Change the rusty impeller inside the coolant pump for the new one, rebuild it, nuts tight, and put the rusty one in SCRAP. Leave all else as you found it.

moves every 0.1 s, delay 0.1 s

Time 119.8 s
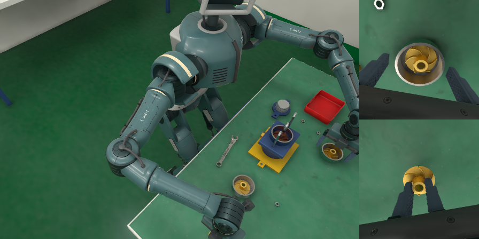C552 R532702305500600500574500433021e464647338 L652716382500600500574500433100e639643454

R514464548 L483455502500500500460e500471508
R514465549 L474451502500500500460e498467508
R515466549501500499500 L468449504501500500460e496466508
R515466549 L466450504500500500460
R515466549 L465452505500500500468
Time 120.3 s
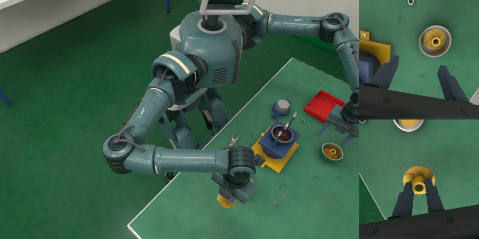C552 R539684330500600500574500433021e465643337 L638691384500600500574500433060e638627458

R514466548e519484495 L462455505
R512471541e518483496 L455465506
R509478531e515484498 L448476506
R505488518e510491499 L443488506
Re504499499 L443496507
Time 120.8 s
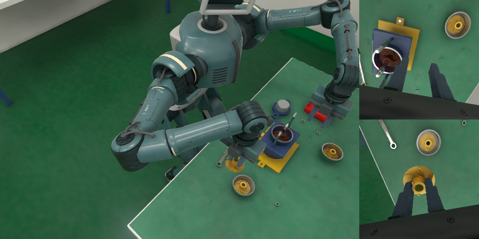C552 R544671348500600500574500433021e472636336 L614675387501600500574499433037e634616459

L450500506
L462501505
L479501502e494495495
R501500500 L492500501e497497498
Le499499500
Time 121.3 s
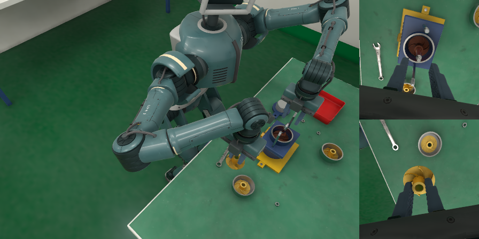C552 R544671349500600500574500433021e472637335 L598675389501600500574499433037e630612456

hold
L501502500
R500499500 L500513500
L500527499
L500536499
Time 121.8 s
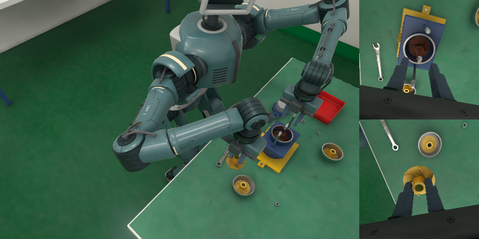C552 R544671349500600500574500433021e473637335 L598681389500600500574500433037e631615455

L500537500e503514493
L500533501e502512494
L499528501e502511495
L500521500500500501500e502510496
L500516500
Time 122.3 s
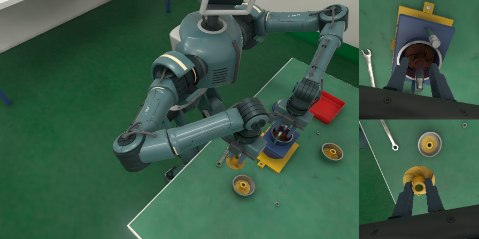C552 R545671349500600500574500433021e473637335 L598697389500600500574500433037e633621452

L501508500500500500500
hold
hold
L500500500500500500464
hold
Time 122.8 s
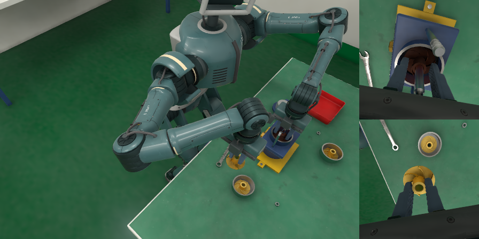C552 R545671349500600500574500433021e473637335 L598699389500600500574500433030e633622452

hold
hold
hold
hold
L500488500
L500476500
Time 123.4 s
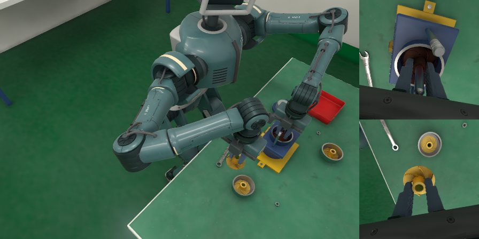C552 R545671349500600500574500433021e473637335 L598699389500600500574500433021e633622452

L500469500
L500469500e497485506
L500469500e496485505
R502500502 L500469500e495486505
R514499511 L500470500e496488505
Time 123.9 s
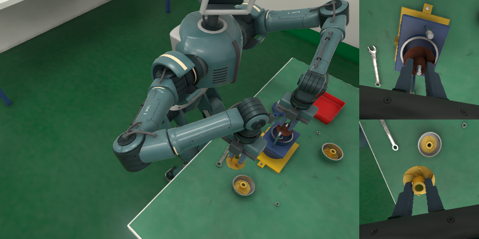C552 R545671349500600500574500433021e473637335 L598683389500600500574500433021e631615455

R529498522 L503471502e497489507
R542497532 L517476512e506491519
R549498538 L533484524e515497533
R552497541 L544493534e521502543
R551498541 L548502539e522508547
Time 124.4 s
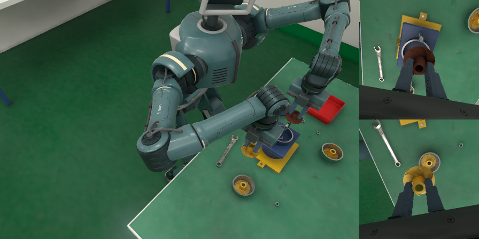C552 R563670362500600500574500433021e498630334 L607671396499600500574500433021e636612468

R551497540 L549510539e520512548
R551498540 L549517538e517517546
R551498540 L548524537e514519543
R548501538 L546527536
R537510529 L545529536500500499500
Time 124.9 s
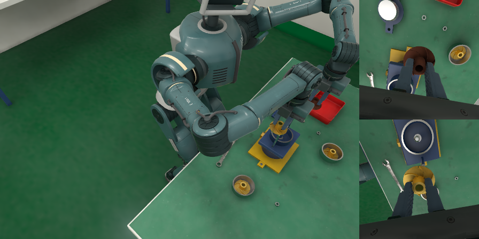C552 R589669383499600500574501433021e529624344 L632679415499600500574501433021e645621491

R523518517 L544530536
R510514507 L544530535e503520534
L545529535e501519530
R500500500 L545529535e499517529
L542531533
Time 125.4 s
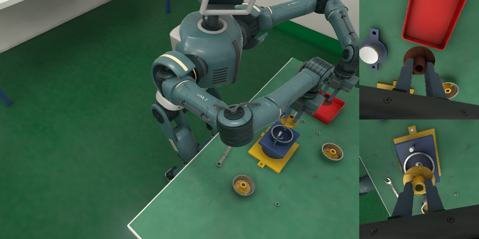C552 R597675390500600501574500433021e535626347 L655695433499600500574500433021e646632509

L531531524
L518529515
L508518507
L503507502
hold
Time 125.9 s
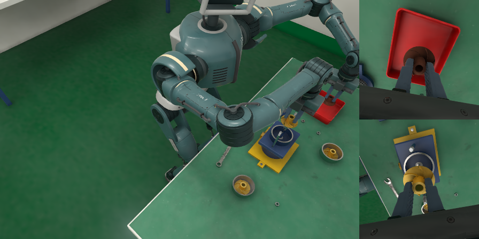C552 R598675390500600501574500433021e535626347 L667708443500600500574500433021e647637513

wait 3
L499499499
hold
hold
L500499500
hold
hold
R500505500 L500512500
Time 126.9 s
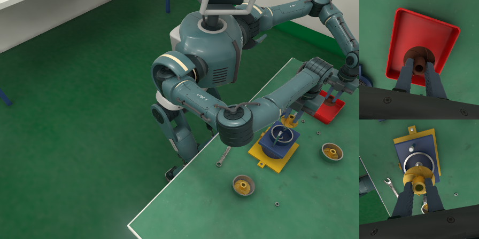C552 R598675390500600501574500433021e535626347 L667708442500600500574500433021e647637513

R499511500499500500500 L500525500
R499515499 L499529501
R500515500 L499523500e502504494
R500518500e500506498 L500517500
R500521500e500506498 L500513500
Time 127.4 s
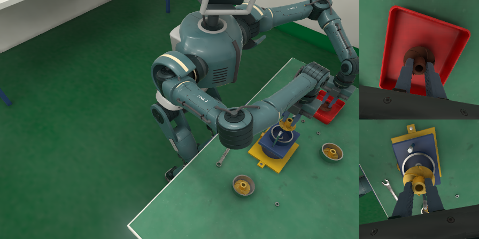C552 R597681390500600500574500433021e536629346 L667719442500600500574500433021e648640510

R500525500 L500507500
R500529500
R500530500 L500501500
R500526499
R500520499
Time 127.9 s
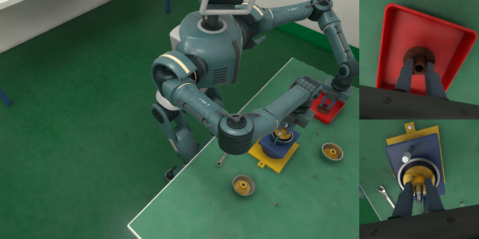C552 R597695390500600500574500433021e537636345 L667721442500600500574500433021e648641510

R500515499
R500508499
hold
hold
R500500500500500500500
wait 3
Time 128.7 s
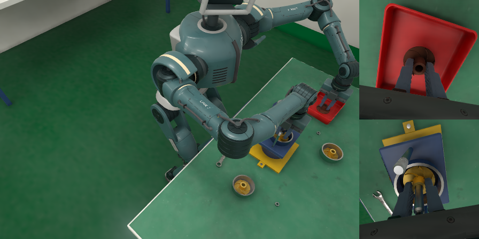C552 R597700390500600500574500433021e537637345 L667721442500600500574500433021e648641510

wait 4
R500500500500500500515 L500501500500500500515
hold
L500501500
hold
R500497500 L500497500
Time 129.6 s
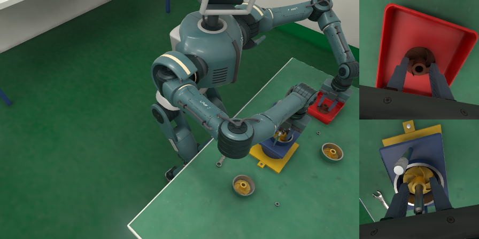C552 R597700390500600500574500433036e537637345 L667721442500600500574500433036e648641510

R500485500 L500487500
R500472499 L499478497
R500463500 L496475484
R499462499 L493477469500500500540
R496462496 L490485455501500500540
